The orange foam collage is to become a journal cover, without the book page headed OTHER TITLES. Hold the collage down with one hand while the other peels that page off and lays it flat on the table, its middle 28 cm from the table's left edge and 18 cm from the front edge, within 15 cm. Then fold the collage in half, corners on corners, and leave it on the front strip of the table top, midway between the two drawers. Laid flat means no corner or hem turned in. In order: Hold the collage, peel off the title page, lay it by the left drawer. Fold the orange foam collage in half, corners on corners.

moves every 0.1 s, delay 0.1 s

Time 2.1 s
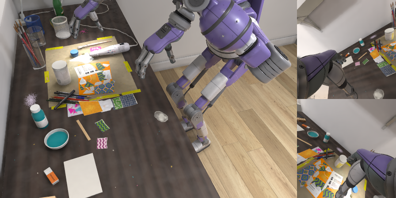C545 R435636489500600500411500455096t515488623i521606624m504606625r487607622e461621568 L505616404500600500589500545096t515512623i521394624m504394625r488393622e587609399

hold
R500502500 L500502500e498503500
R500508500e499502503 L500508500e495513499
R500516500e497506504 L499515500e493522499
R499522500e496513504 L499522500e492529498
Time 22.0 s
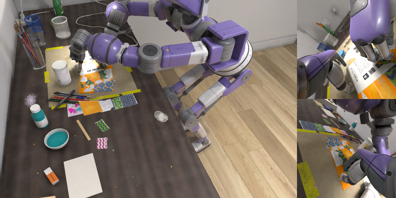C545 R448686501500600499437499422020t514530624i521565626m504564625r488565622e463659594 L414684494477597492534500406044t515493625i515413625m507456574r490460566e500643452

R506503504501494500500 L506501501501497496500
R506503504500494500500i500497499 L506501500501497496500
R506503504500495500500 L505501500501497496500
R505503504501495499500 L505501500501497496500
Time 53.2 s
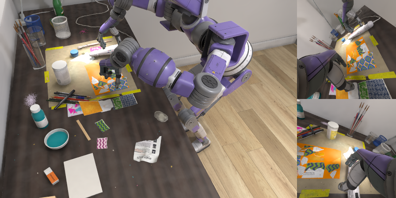C545 R454668514517598487402518510064t515508624i521586625m504586625r487587622e461635590 L459668450488599492563501422039t515490625i515416625m506456574r490460566e540640404

R500500510500520497500e503485500 L484507542499511501500e483500510
R499502510501520496500e501493498 L485512541500512500500e469507519
R499500508501519497500e500495497 L484511538499511501500e471508520
R500500509500519497500e501492499 L486514534499510501500e474509519
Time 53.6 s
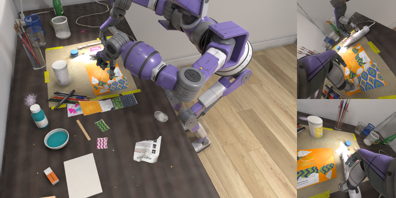C545 R454668518517597483410523538064t515508624i521586625m504586625r487587622e462630590 L452671468486599493549500413039t515490625i515416625m506456574r490460566e527641412

R500501509500519497500e502491500 L489513527500508501500e482506515
R500501509500519496500e502493500 L492511520500506501500
R500501509501519496500e500498500 L495508514500505500500
R501500509501519497500 L498504507
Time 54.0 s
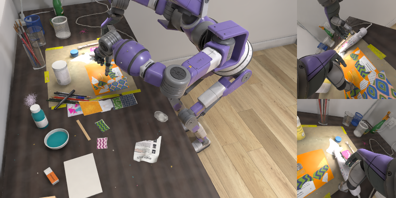C545 R454669521517596478426527561064t515508624i521586625m504586625r487587622e462628590 L448676478484598493539500408039t515490625i515416625m506456574r490460566e521643417

R501500509501520497500
R500500509500520497500
R500502509500519496500e502497504 L500500500
R500502509500518496500e503494502
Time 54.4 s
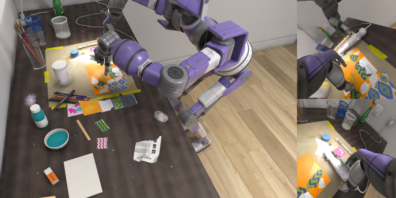C545 R454669525514595474448530580064t515508624i521586625m504586625r487587622e462628590 L447677480484599494538500408039t515490625i515416625m506456574r490460566e520643418

R500500508501517497500e503493503
R500500505501510499500
hold
R500500500500500500500
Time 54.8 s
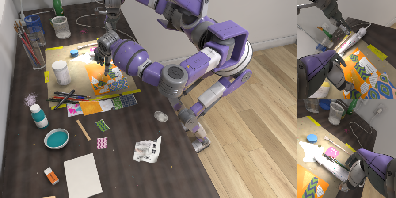C545 R454669528512595472465530588064t515508624i521586625m504586625r487587622e463626591 L447677480484599494538500408039t515490625i515416625m506456574r490460566e520643418

hold
L500501500
L501506500
L502512501500501501500
L502517502
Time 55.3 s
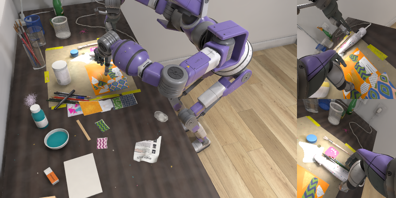C545 R454669528512595472465530588064t515508624i521586625m504586625r487587622e463626591 L448678480484599494538500407039t515490625i515416625m506456574r490460566e521645417

L502519502
L501517501
L500513500
hold
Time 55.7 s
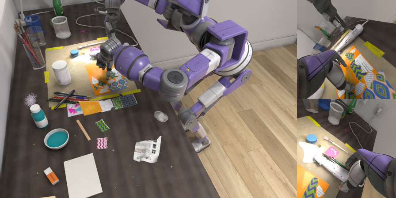C545 R454669528512595472465530588064t515508624i521586625m504586625r487587622e463626591 L448685480483598494537500407039t515490625i515416625m506456574r490460566e521649417

hold
L500501499
hold
hold
L500501500t500501500
Lt501501500
L500503500
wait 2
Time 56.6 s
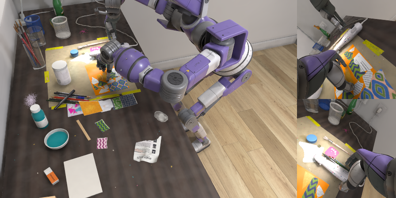C545 R454669528512595472465530588064t515508624i521586625m504586625r487587622e463626591 L448687480483598494537501407039t515490624i515416625m506456574r490460566e521649417

Lt501501500i501500500
L500504500
L500504500499500500500
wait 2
Lt501498500i500503500
Lt500496500i500505500
L500505499
Lt501495500i501506500
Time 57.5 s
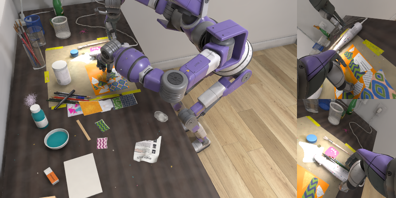C545 R454669528512595472464530588064t515508624i521586625m504586625r487587622e463626591 L448687480483598493537500407039t514490624i514416625m506456574r490460566e521649417

L500504499
Li501501500
L500505499t501493500i501508500
Lt502477497i502524497m500500497r500500498
Lt504462490i505539490r500500497
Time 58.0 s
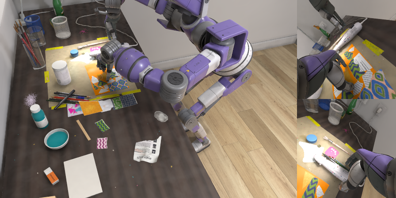C545 R454669528512595472464530588064t515508624i521586625m504586625r487587622e463626591 L448687480483598493537500407036t514488624i514418625m506456574r490460566e521649417

Lt505458486i506541485m500500497r500500497
Lt504469487i505529487m500500497r500500497
Lt503477490m500500497r500500497
Lt503476489i504522490m500500497r500500497
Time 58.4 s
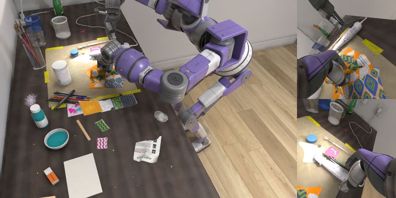C545 R454669528512595472465530588064t515508624i521586625m504586625r487587622e463626591 L448687480483598493537500407000t516462620i517446620m507456569r490460562e521649417

L499502500t503474489i504523489m500500497r500500497
Lt504473487i505525487m500500497r500499497
Lt504471486i505527486m500500497
Lt504470485i505528484m500500497r500499498
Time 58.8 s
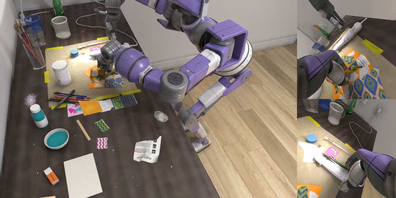C545 R454669528512595472464530588064t515508624i521586625m504586625r487587622e463626591 L448687480483598493537500407000t516461621i517446622m507456566r490459558e521649417

L500499500t504469484i506529483m500499498r500499498
L499495500t504468484i506530483
L499489500m500499499r500499499
L501478500t505467483i507531482
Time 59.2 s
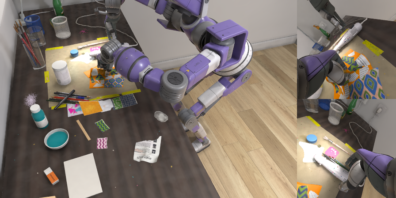C545 R454669528512595472465530588064t515508624i521586625m504586625r487587622e463626591 L448685480483598493537500407000t516461622i517446623m507455563r490458556e521648417

L502468500500500499500t505466482i507532481
L505462501501501497500
L508463501502501495500t505465481i507533480e498479503
L510464501502501495500
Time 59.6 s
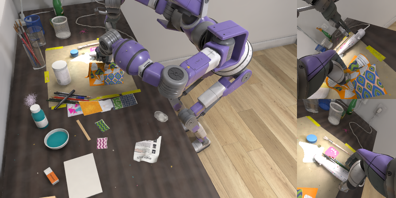C545 R454669528512595472465530588064t515508624i521586625m504586625r487587622e463626591 L450672480486599494537500407000t516461623i517446623m507455562r490457556e520641418

L510467501502501494500
L508474501502501495500t505464480i507533479
L506483501502500496500
L503491500i507534479
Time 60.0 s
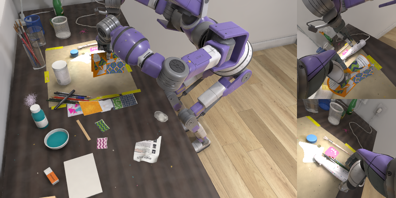C545 R454669528512595472465530588064t515508624i521586625m504586625r487587622e463626591 L454660481493600497535500407000t516461623i517446624m507455562r490457556e520636419

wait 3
Lt505463480
hold
L501500501i507534478
L505500505503501501500
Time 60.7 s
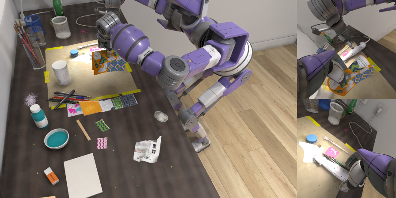C545 R454669528512595472465530588064t515508624i521586625m504586625r487587622e463626591 L454658481494600498536500407000t516461623i517446624m507455562r490457556e520635419

L510499509506503502500t505463479
L516499515511504503500
L520499520514504504500e512517487
L523500523516505505500e514520486
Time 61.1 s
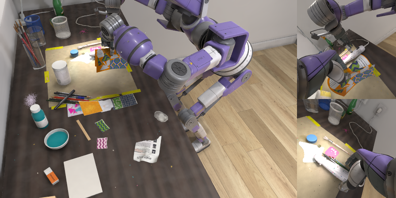C545 R454669528512595472465531588064t515508624i521586625m504586625r487587622e463626591 L459658486491599509532512406000t516461623i517446624m507455562r490457556e523641415

L524499525517506505500
L525500526518506505500
L524503524517505505500
L523513522513505504500
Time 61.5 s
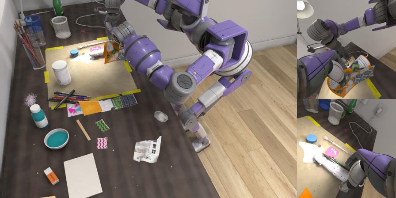C545 R454669528512595472465531588064t515508624i521586625m504586625r487587622e463626591 L469658498485593534523536410000t516461623i517446624m507455562r490457556e528652411

L519523518508503502500
L513535509505502501500e513525496
L507542499e516524495
L504542492
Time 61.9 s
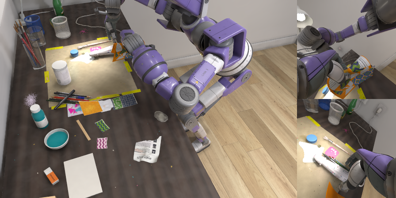C545 R454669528512595472465531588064t515508624i521586625m504586625r487587622e463626591 L476668504483588544518547413000t516461623i517446624m507455562r490457556e534662409

L503538490
L503530491
L502521493
L501510496
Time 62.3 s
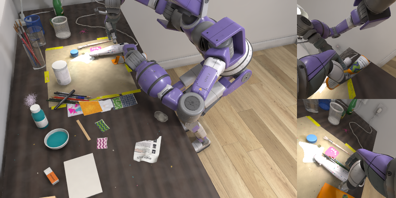C545 R454669528512595472465530588064t515508624i521586625m504586625r487587622e463626591 L478683500484588545518547414000t516461623i517446624m507455562r490457556e539670408

hold
hold
hold
R501505501502501501500 L498500505
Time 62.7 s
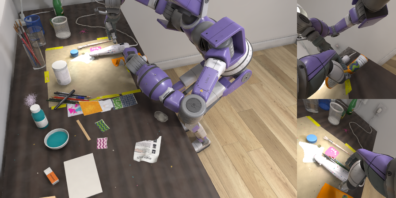C545 R454669528512595472465530588064t515508624i521586625m504586625r487587622e463626591 L478684499484588544518547414000t516461623i517446624m507455562r490457556e540670408

R503511501503501502500 L495500509500501500500
R504517501505501502500 L493500511500502500500
R504520501505501502500 L493500512500502500500
R502520501504501502500 L493500512500502500500
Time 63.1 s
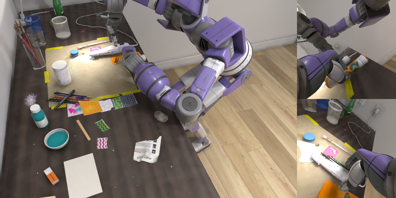C545 R455675528509597478465524591064t515508624i521586625m504586625r487587622e462628589 L475684504485588545516547413000t516461623i517446624m507455562r490457556e535671411

R501519500 L493500511500502500500
R500515500500500500500 L495500509
R500510500 L496501506499501500500
L498500504
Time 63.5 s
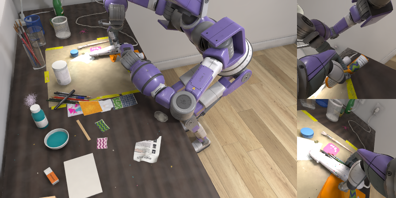C545 R455682528508597479465523591064t515508624i521586625m504586625r487587622e461630589 L473684508486588545514547413000t516461623i517446624m507455562r490457556e531671414

hold
hold
hold
Rt500507500i500494500m500495500r500496500
hold
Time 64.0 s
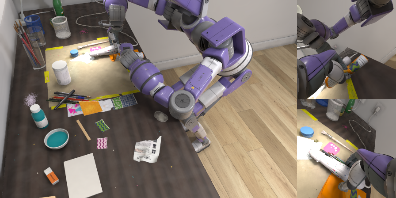C545 R455682528508597479465523591061t515509624i521585625m504585625r488586622e461631589 L473684508486588544514546412000t516461623i517446624m507455562r490457556e530671414

Rt500506500i500494500m500495500r500495500
Rt500504500i500495500m500495500r500495500
Rt500504500i500495500m500495500r500495500
Ri500495500m500495500r500495500
